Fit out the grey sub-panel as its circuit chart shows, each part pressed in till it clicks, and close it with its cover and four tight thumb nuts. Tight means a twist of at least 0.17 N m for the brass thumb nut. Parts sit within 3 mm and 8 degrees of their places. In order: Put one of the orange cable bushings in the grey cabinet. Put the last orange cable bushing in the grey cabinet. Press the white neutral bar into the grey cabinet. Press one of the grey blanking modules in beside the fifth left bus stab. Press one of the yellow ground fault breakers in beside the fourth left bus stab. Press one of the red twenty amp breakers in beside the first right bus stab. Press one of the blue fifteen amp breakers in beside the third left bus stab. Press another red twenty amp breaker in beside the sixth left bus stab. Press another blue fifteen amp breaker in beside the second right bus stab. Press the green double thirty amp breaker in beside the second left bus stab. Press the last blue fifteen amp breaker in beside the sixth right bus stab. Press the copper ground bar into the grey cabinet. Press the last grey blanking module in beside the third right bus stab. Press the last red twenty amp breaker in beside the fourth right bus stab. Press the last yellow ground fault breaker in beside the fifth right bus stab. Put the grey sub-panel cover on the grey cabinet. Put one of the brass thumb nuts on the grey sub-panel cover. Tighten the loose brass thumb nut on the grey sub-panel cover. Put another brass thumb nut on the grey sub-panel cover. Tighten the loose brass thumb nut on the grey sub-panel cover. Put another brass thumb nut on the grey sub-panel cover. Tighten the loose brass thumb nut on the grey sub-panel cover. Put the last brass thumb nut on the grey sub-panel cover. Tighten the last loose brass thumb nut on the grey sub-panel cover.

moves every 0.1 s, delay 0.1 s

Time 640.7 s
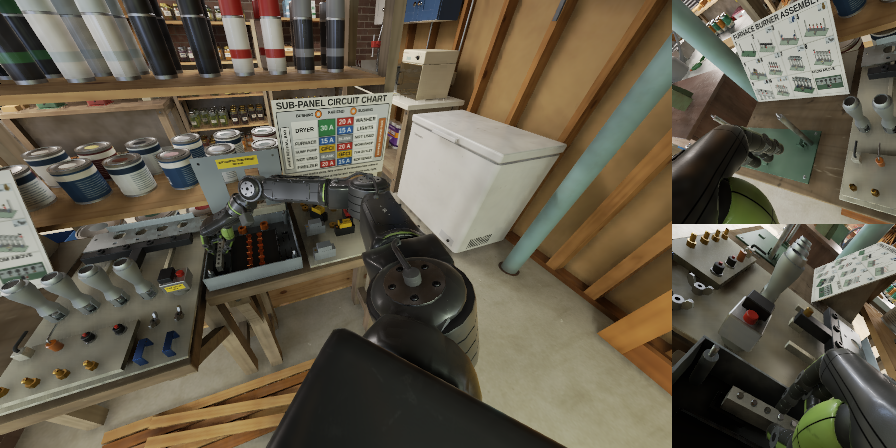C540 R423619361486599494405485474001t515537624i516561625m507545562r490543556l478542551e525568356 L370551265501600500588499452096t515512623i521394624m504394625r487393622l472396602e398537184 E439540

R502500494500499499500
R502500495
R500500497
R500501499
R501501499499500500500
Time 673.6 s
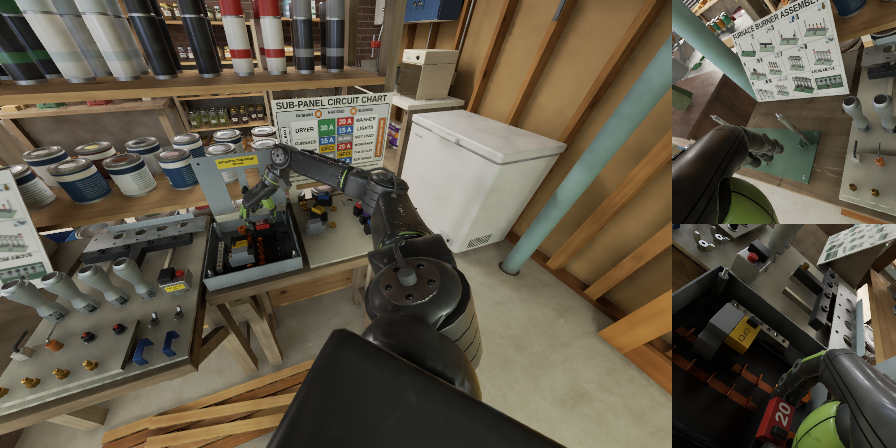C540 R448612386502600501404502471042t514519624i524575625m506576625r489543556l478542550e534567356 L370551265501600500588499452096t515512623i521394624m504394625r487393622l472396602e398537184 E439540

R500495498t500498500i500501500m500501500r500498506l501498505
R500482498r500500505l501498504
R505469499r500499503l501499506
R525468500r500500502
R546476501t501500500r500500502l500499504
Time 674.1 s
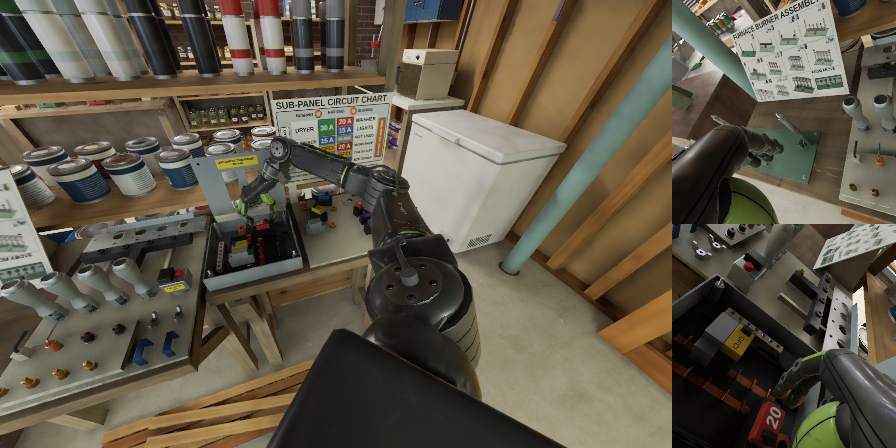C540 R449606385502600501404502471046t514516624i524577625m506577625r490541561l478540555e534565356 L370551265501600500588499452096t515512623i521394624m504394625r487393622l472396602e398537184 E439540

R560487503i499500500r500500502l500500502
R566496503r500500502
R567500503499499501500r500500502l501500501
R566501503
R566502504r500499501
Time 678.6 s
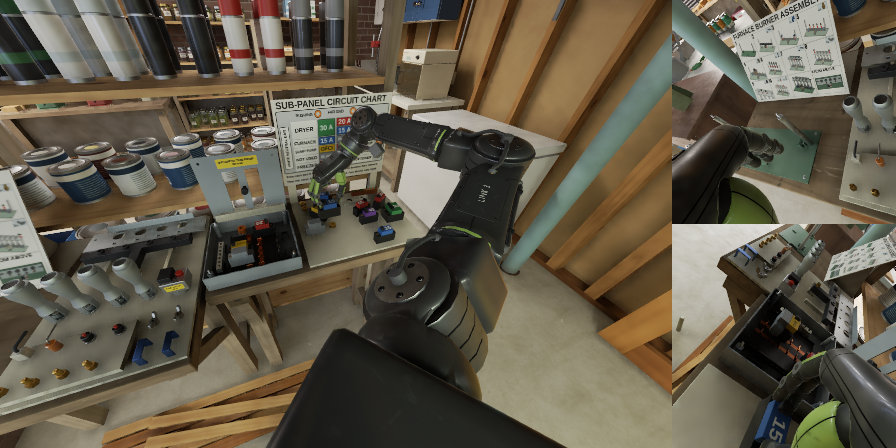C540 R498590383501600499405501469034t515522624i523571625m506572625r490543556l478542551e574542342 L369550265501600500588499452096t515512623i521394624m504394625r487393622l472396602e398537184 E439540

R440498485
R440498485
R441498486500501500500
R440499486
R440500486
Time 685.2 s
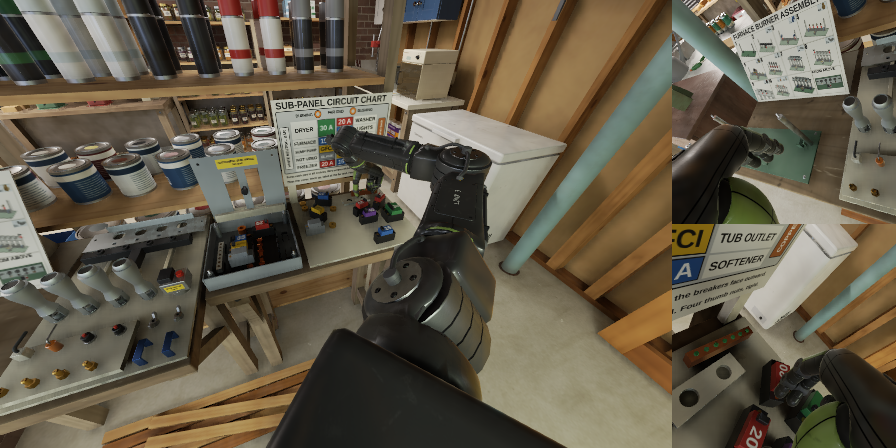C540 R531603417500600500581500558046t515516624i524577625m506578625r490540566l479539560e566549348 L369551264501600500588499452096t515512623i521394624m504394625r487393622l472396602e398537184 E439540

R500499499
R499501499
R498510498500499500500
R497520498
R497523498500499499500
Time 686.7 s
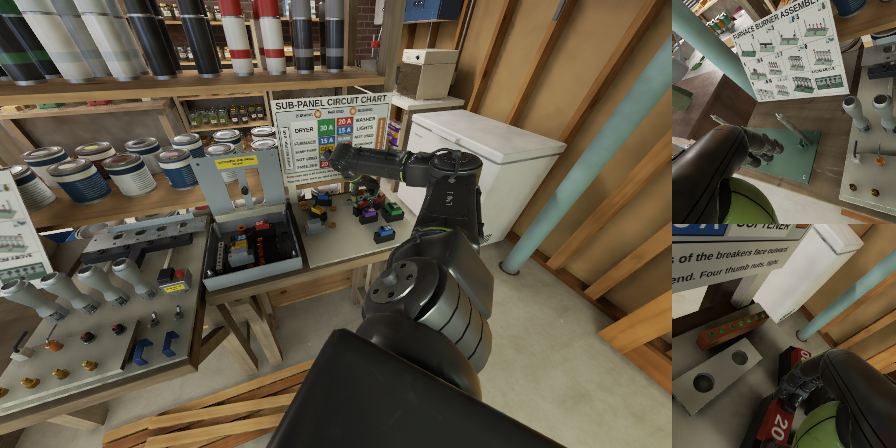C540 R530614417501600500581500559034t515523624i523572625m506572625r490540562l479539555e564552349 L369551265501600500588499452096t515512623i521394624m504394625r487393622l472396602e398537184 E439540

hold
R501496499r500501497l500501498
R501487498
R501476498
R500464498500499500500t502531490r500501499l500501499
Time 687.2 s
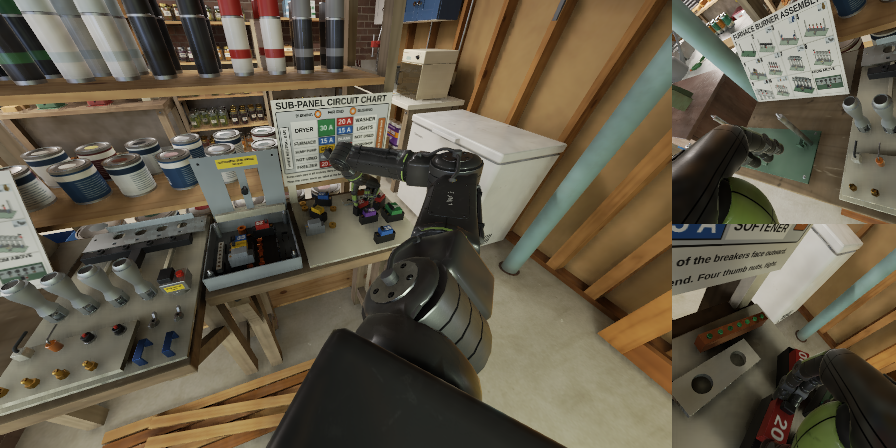C540 R530612417501600500581500559034t515523624i523572625m506572625r490540558l479540552e565551349 L369551264501600500588499452096t515512623i521394624m504394625r487393622l472396602e398537184 E439540

R498455497500495500500
R488457489500482500500
R476466479501469500500r499501499l500501499
R465479470501463500500
R457490464500460500500
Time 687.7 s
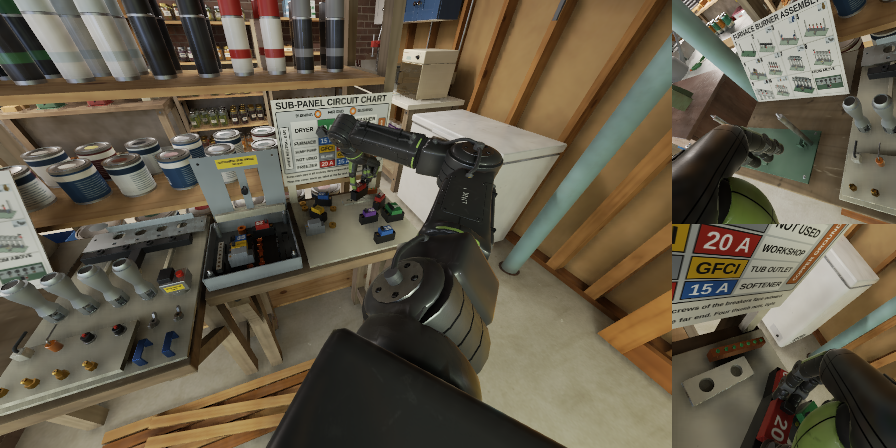C540 R524592413501600500563499578034t515523624i523572625m506572625r490542557l478541551e570545345 L369551264501600500588499452096t515512623i521394624m504394625r487393622l472396602e398537184 E439540

R454497463500460500500
R454499463500460501500
R454499463500460501500
R454499463500460501500
R453498462500460501500
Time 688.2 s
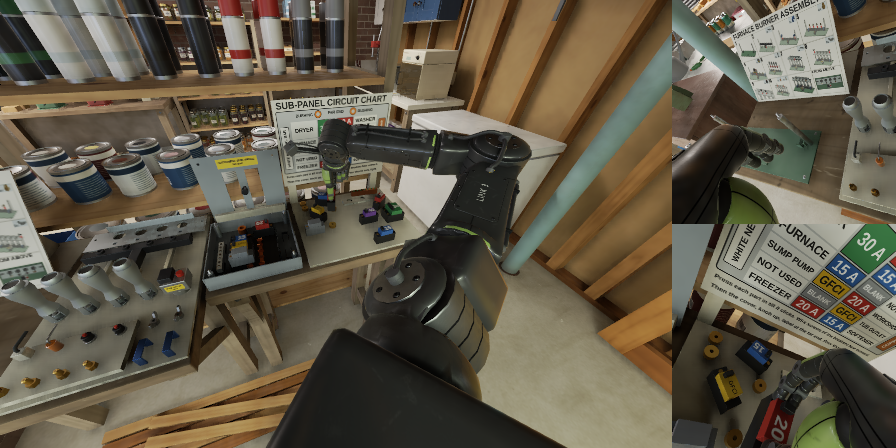C540 R500590394501600501493499600034t515523624i523572625m506572625r490542556l478542551e574541342 L369551265501600500588499452096t515512623i521394624m504394625r487393622l472396602e398537184 E439540

R454499463500461500500
R453499462499460500500
R453499463499460501500
R453498463500459501500
R455498464500460501500
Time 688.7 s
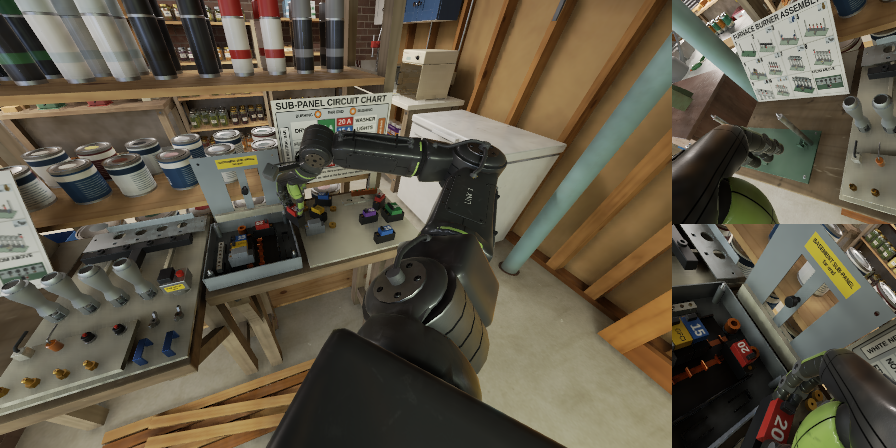C540 R474590374501600500426500567034t515523624i523572625m506572625r490542556l478542551e568547347 L369551265501600500588499452096t515512623i521394624m504394625r487393622l472396602e398537184 E439540

R454498463499461501500
R454500463499461501500e453529516
R457505465500462501500
R462509469501464501500
R476514479500472501500
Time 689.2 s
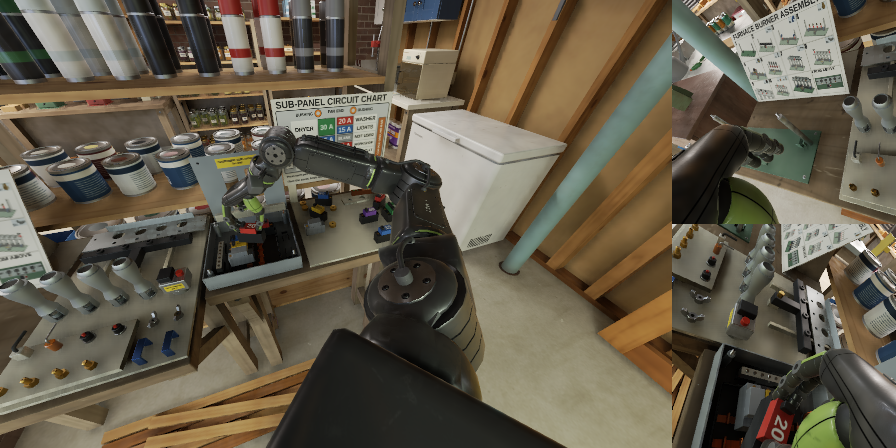C540 R449591354500600500400500499034t515523624i523572625m506572625r490542556l478542551e546562355 L369550265501600500588499452096t515512623i521394624m504394625r487393622l472396602e398537184 E439540

R489515490500482501500
R498510497500491501500
hold
hold
hold
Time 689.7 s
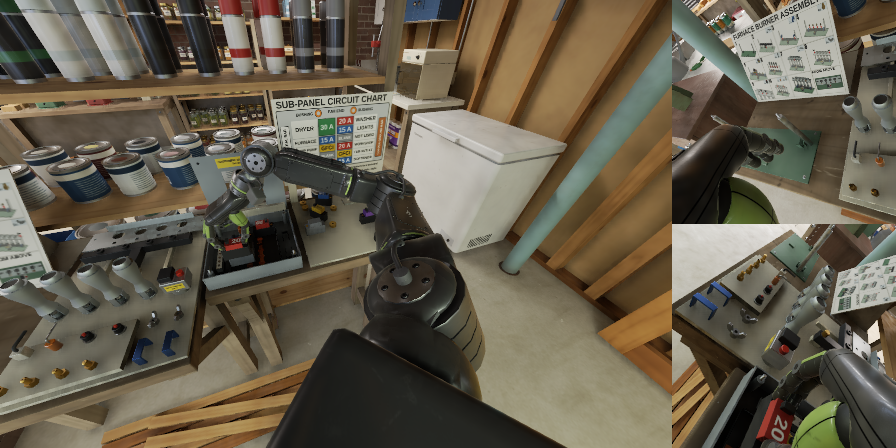C540 R442597349499600500405499469034t515523624i523572625m506572625r490542556l478542551e537567356 L370550265501600500588499452096t515512623i521394624m504394625r487393622l472396602e398537184 E439540

R499503498501501498500
R498508498501502497500
R499511499501501498500
R500513499
R501514500
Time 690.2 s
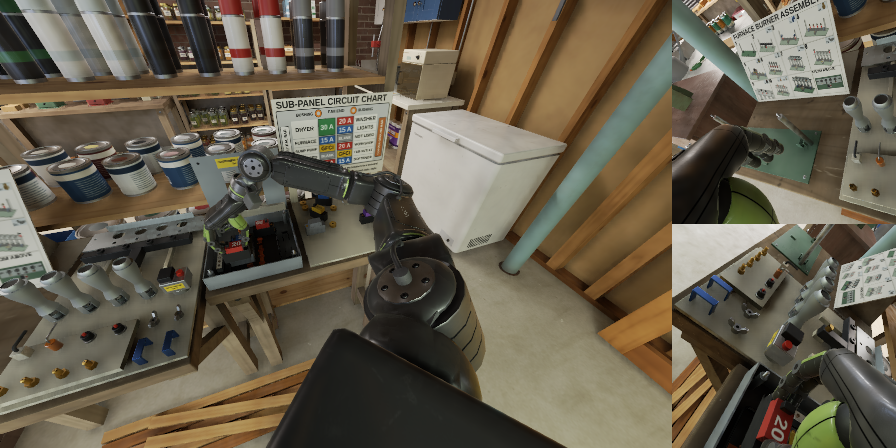C540 R442601349502600501405502470034t515523624i523572625m506572625r490542556l478542551e536568356 L369550265501600500588499452096t515512623i521394624m504394625r487393622l472396602e398537185 E439540

R501513500
R501510501
R501508501
R500506500
R500506499
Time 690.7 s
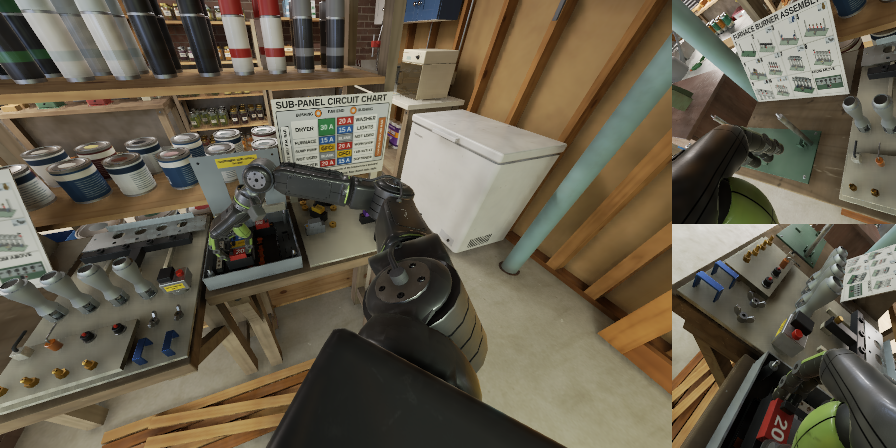C540 R442608350502600501405502470034t515523624i523572625m506572625r490542556l478542551e537570355 L370550265501600500588499452096t515512623i521394624m504394625r487393622l472396602e398537184 E439540

R500505498
R501505499
R501504499
R500503499
R500504499
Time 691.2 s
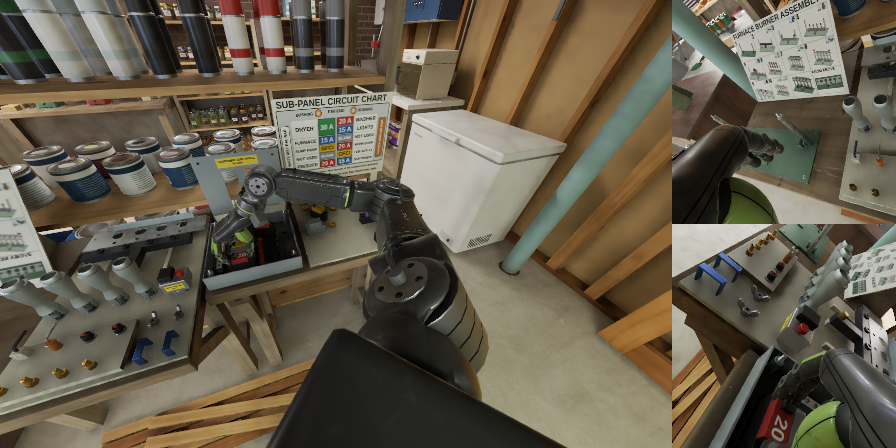C540 R442611350502600501405502470034t515523624i523572625m506572625r490542556l478542551e538571355 L370550265501600500588499452096t515512623i521394624m504394625r487393622l472396602e398537185 E439540

R500505499
hold
hold
R501502499t501516496i499492498m500492498
R501500499t500501500i500500501m500499500
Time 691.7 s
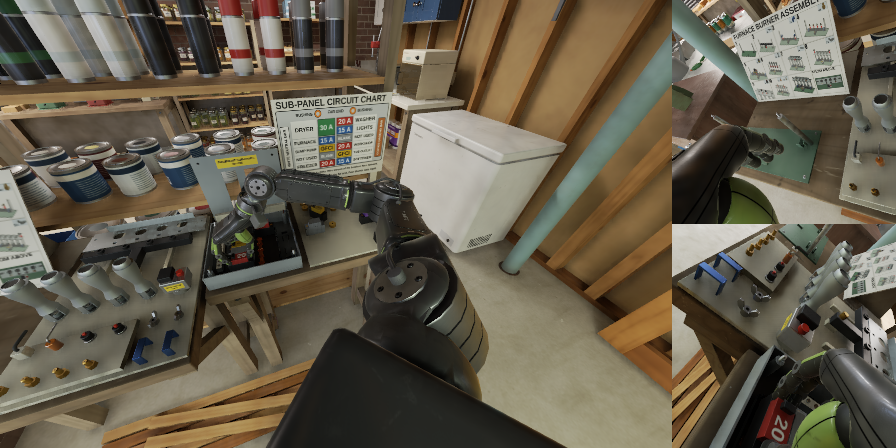C540 R441612350502600501405502470034t515523624i524571625m506572625r490542556l478542551e537571355 L369550265501600500588499452096t515512623i521394624m504394625r487393622l472396602e398537185 E439540

Rt500498500i500502500m500502500
R501500499t500496500i500504500m500504500
hold
hold
Rt500498500i500499500m500499500r500498503l500499501
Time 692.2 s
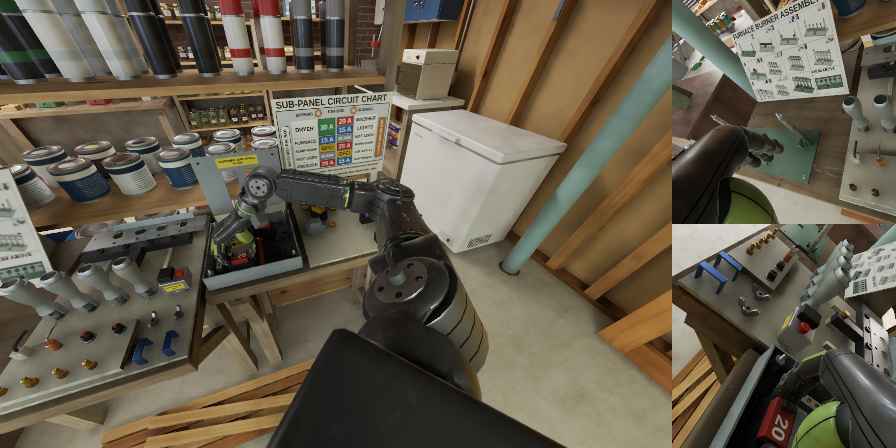C540 R442612350502600501405502470043t515518624i523576625m506576625r490542556l478542551e538571355 L370550265501600500588499452096t515512623i521394624m504394625r487393622l472396602e398537185 E439540

R500496499t500498500i500501500m500501500r500498506l501498505
R500483499500501500500r500500505l500498504
R503469499500505500500r500500503l501499506
R516469503500518500500r500500502
R530476507500531500500r500500502l501499503
R541486510500537500500r500500502
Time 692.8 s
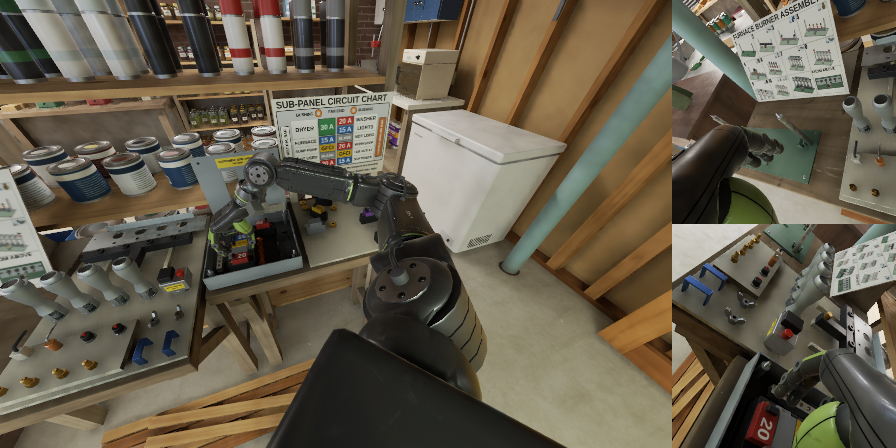C540 R445602350502600501402502482046t515516624i524577625m506577625r490540562l479540558e541567355 L370550265501600500588499452096t515512623i521394624m504394625r487393622l472396602e399537184 E439540

R545495512500539500500r500500502l500500501
R546499513500540500500r500500502
R546500513500539500500
R546501513500540500500r500500501
R546501512500540500500
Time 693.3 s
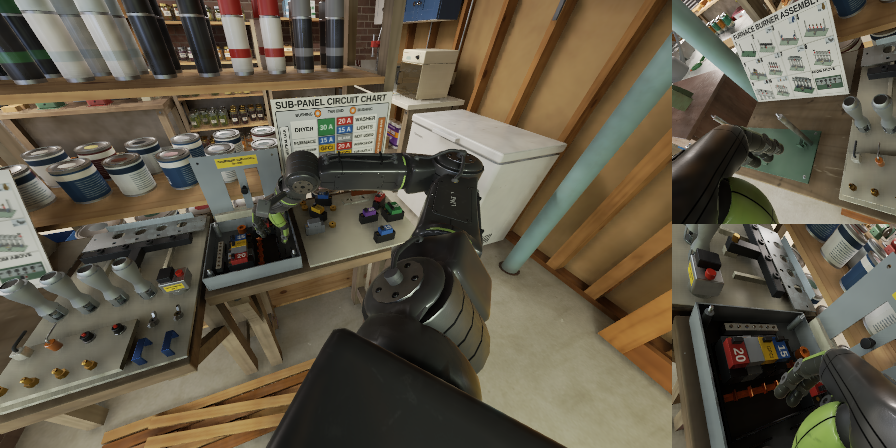C540 R468599358501600500415501552046t515516624i523577625m506577625r490540565l478539559e566550348 L369550265501600500588499452096t515512623i521394624m504394625r487393622l472396602e398537185 E439540

R547501513500540500500
R547501513500539500500
R547501513500540500500
R546501513500540499500e508492492
R546501513500539499500e507495493
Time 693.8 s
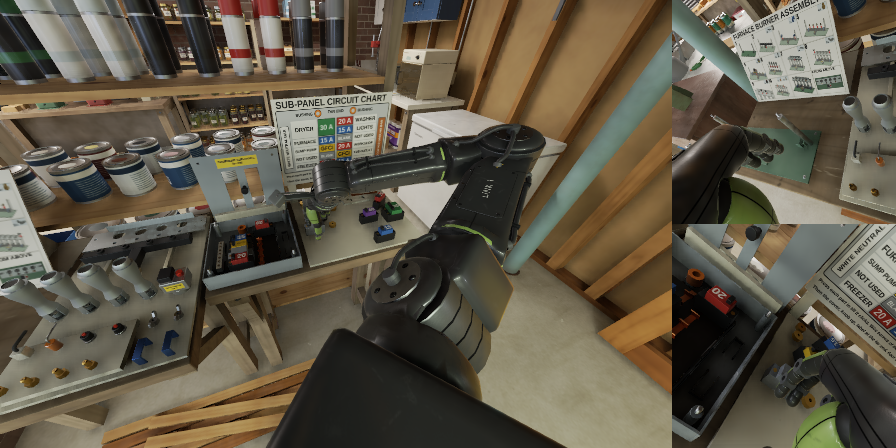C540 R497600366500600499481501598046t515516624i523577625m506577625r490540566l478539559e578536338 L369550265501600500588499452096t515512623i521394624m504394625r487393622l472396602e398537185 E439540

R546501513500539500500
R547501512500540500500
R547501512499540499500
R546501512499539499500
R546501513500539499500
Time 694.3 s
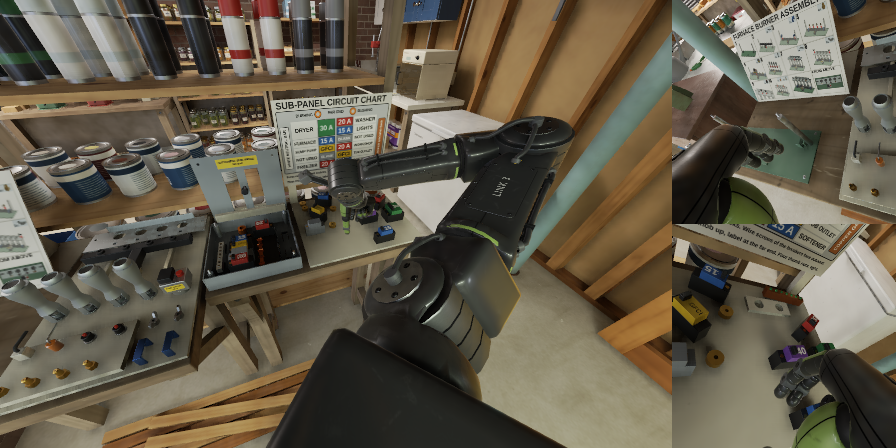C540 R520602373499600500546501589046t515516624i523577625m506577625r490540566l478539559e581533334 L369551265501600500588499452096t515512623i521394624m504394625r487393622l472396602e398537185 E439540

R544501512500538499500
R541500511500535500500
R532500508499527500500
R521499505499518499500
R510499502500509499500
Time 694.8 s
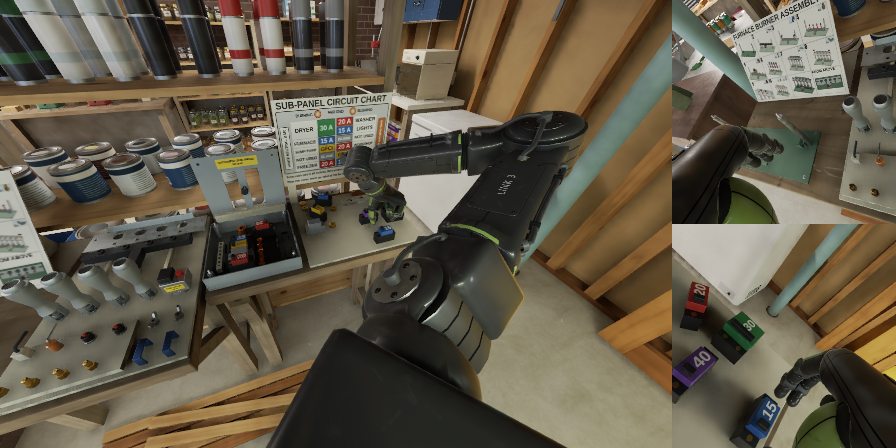C540 R542603380499600500591501542046t515516624i523577625m506577625r490540566l478539559e582531332 L369550265501600500588499452096t515512623i521394624m504394625r487393622l472396602e398537185 E439540

hold
hold
hold
hold
R500511499500501500500
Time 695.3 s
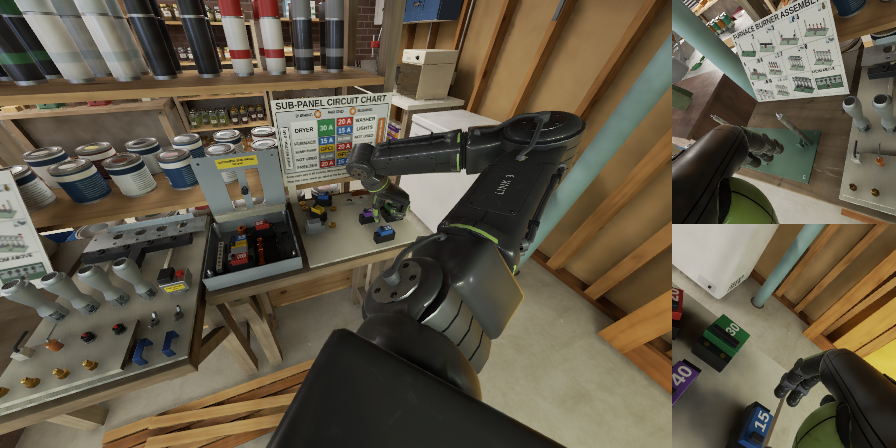C540 R545603381500600500594500534046t515516624i523577625m506577625r490540566l478539559e582531333 L369551265501600500588499452096t515512623i521394624m504394625r487393622l472396602e398537185 E439540

R501523499
R501524500
R501519500t500506500i500495500m500495500
R500511499t501503500i500497500m500497500
Rt501509499i500496500m500496499r500500499l500500499
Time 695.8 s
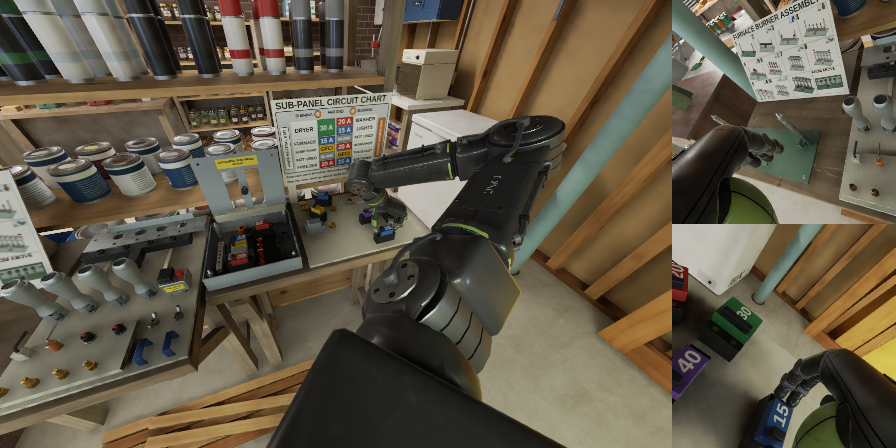C540 R545613381500600499594500534041t515519624i523574625m506574625r490540566l478539559e580533335 L369551265501600500588499452096t515512623i521394624m504394625r487393622l472396602e398537184 E439540

Rt502519496i499492499m500492498r500500497l500500497
Rt503529492i499486497m500487496l501500497
Rt502529491i499485496m500486495r500500497
Rt502530490i498483496m499484495r500500497l501501498
Ri498483496l501501498
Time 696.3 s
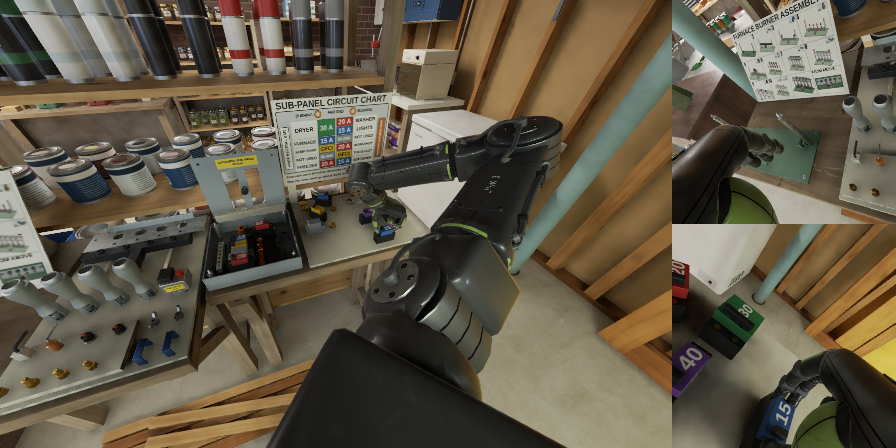C540 R545614381500600499594500534034t515523624i524573625m507573625r490540562l479539556e580533336 L369551265501600500588499452096t515512623i521394624m504394625r487393622l472396602e398537184 E439540

Rt503530490m499484495r500500497l500500498
Rl500500498
Rr500501497l500500498
R500497499
R501488499r500501498l500501498
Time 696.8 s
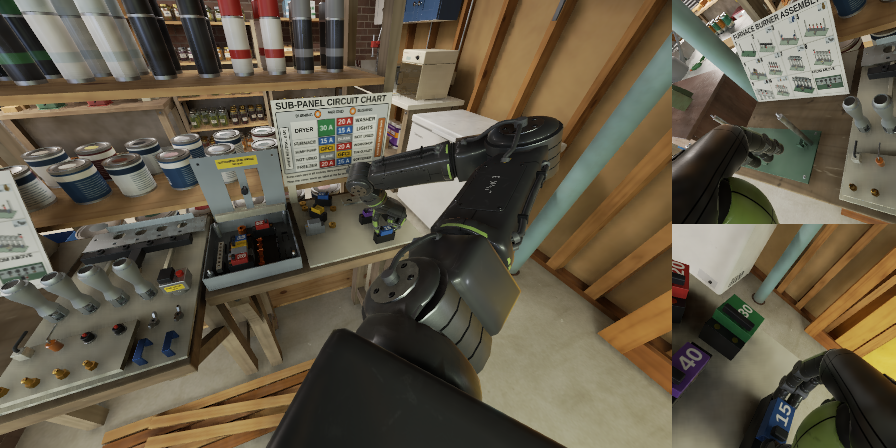C540 R545614381500600499594500534034t515523624i523572625m506572625r490541558l479540553e580533336 L369551265501600500588499452096t515512623i521394624m504394625r487393622l472396602e398537184 E439540

R501476498
R500463498501499500500e509495490
R499456498501495500500r500501499l500501499
R490460498500482500500
R479469498500469500500
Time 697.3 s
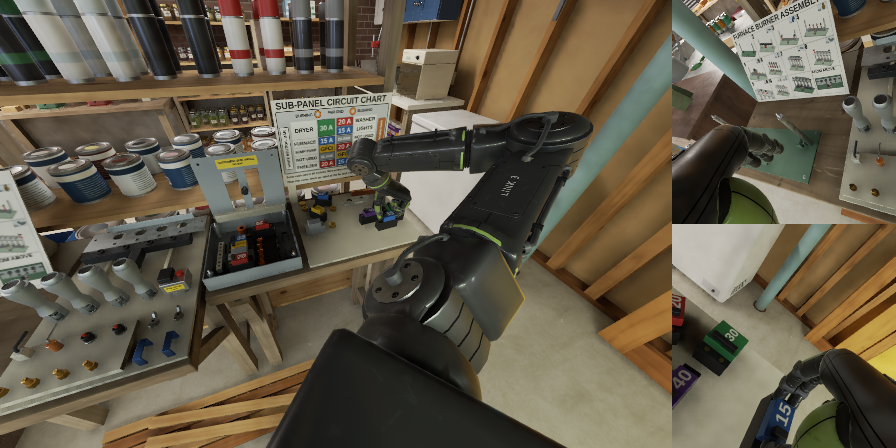C540 R544597381500600500592500540034t515523624i523572625m506572625r490542556l478542551e583531331 L369551265501600500588499452096t515512623i521394624m504394625r487393622l472396602e398537184 E439540

R467480498500463500500
R459490497500461500500
R456496498500461500500
R455498498500460500500
R455498498500460501500
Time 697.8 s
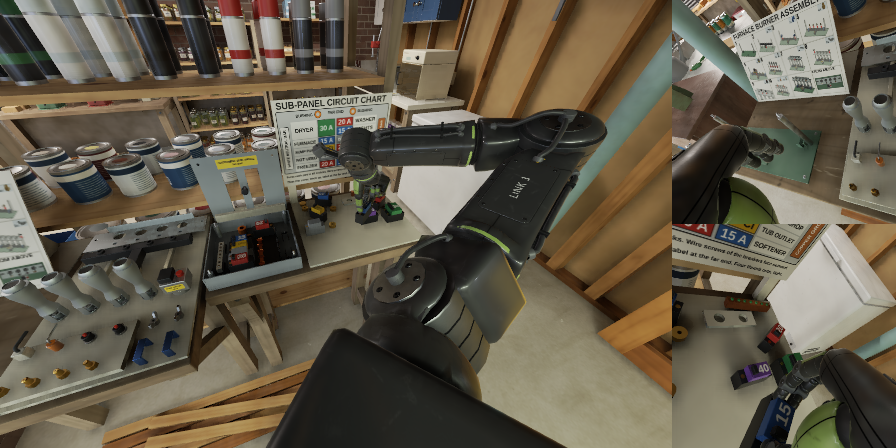C540 R524590381501600500543500590034t515523624i523572625m506572625r490542556l478542551e584529330 L369551265501600500588499452096t515512623i521394624m504394625r487393622l472396602e398537185 E439540

R455498497500460501500
R456498497501461501500
R455499498501460501500
R455499498500460501500
R455498498500461501500
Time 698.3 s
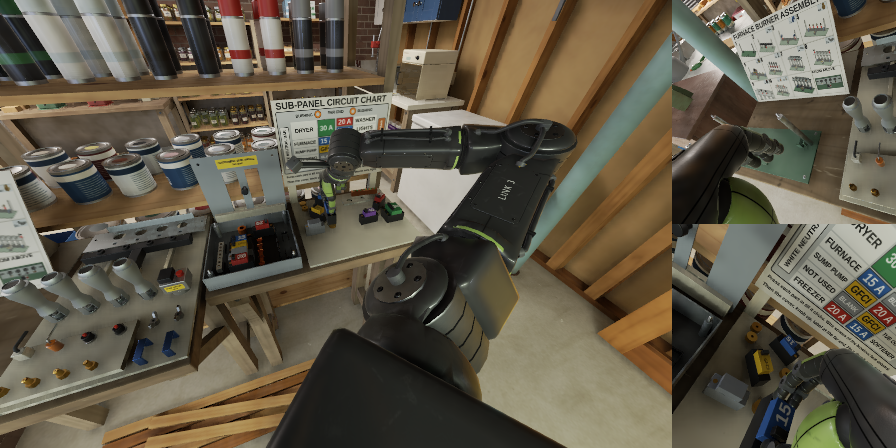C540 R499590380501600500469500595034t515523624i523572625m506572625r490542556l478542551e581534334 L369551265501600500588499452096t515512623i521394624m504394625r487393622l472396602e398537185 E439540

R455498498500461501500
R455498498500460501500
R455498497500460501500
R455498497500460501500
R456498498500460501500
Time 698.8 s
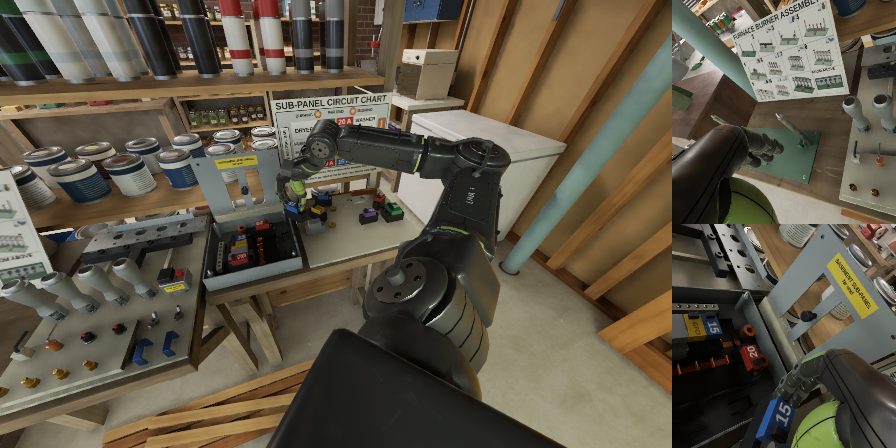C540 R474590379501600500412501548034t515523624i523572625m506572625r490542556l478542551e570545345 L369551265501600500588499452096t515512623i521394624m504394625r487393622l472396602e398537184 E439540

R457500498501460501500
R459506498501462502500e446531517
R464510498501465502500
R478512497501472501500
R492513497501482501500
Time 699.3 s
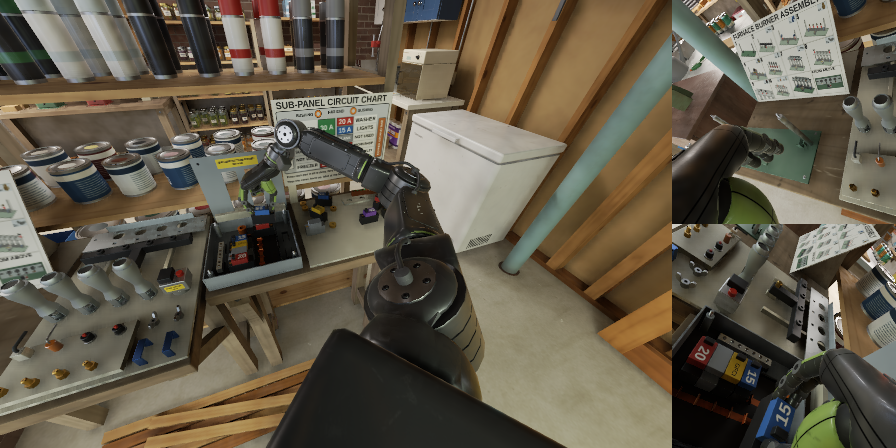C540 R452594379500600500402500480034t515523624i523572625m506572625r490542556l478542551e544563355 L369551265501600500588499452096t515512623i521394624m504394625r487393622l472396602e398537184 E439540

R500508499501491501500
hold
R501498499t502531489r499501500
hold
R499499498
